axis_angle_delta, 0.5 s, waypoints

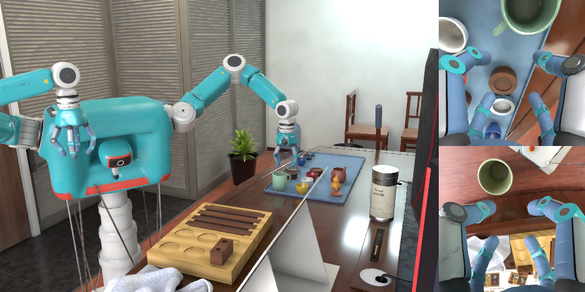R 310 -137 280, -1 0 -100, 24 97 0, 51, tips 0 -32 123, 32 0 123, 0 32 123, -32 0 123. L 219 647 92, -1 0 -100, 8 -100 0, 64, tips 0 39 123, 38 0 123, 0 -39 123, -39 0 123. Base. Camera 1416 -214 564, -87 41 -26, 44 90 -3

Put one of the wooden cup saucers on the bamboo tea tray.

right position: 0.0 0.0 0.1; gripper: 5.0; thumb: 0.0 0.0 0.1; index: 0.0 0.0 0.0; middle: 0.0 0.0 0.0; ring: 0.0 0.0 0.0
left position: -3.2 4.9 -2.8; rotation: -0.04 -0.03 1.00 1.2; gripper: 6.4; thumb: 0.0 0.0 0.0; index: 0.0 0.0 0.0; middle: 0.0 0.0 0.0; ring: 0.0 0.0 0.0
base: 0.0 0.0 0.0
